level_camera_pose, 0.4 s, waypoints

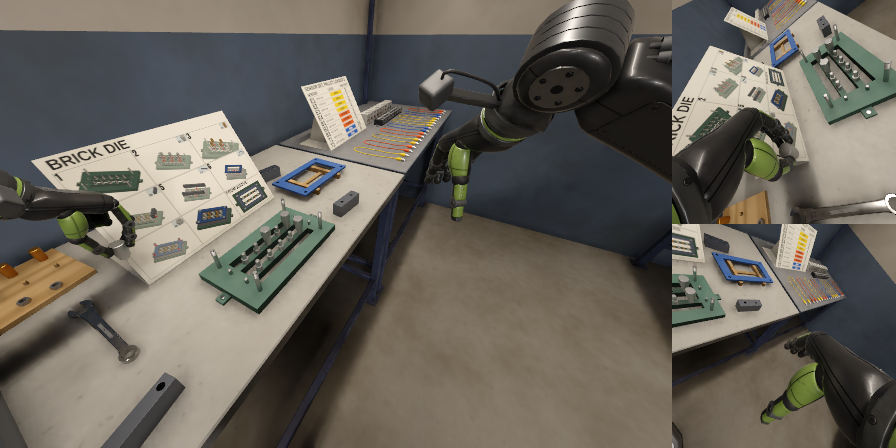R 183 211 350, 0 100 0, 0 0 100, 96, tips 15 -12 123, 21 106 124, 4 106 125, -13 107 122, -28 104 102. L -405 303 320, 0 100 0, -34 0 -94, 17, tips 15 -30 124, 24 -61 126, 6 -62 126, -10 -43 56, -22 -41 51. Base. Camera 442, 0 62 78, 100 0 0
R546553337500600500500500600096t500500500i500500500m500500500r500500500l500500500 L399576330500600500466500406017t500500500i500500500m500500500r500500500l500500500 B500500500

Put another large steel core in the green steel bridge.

R546553338500600500500500600096 L435576345500600501462501408002t501480493i498510497m500511496l501501501
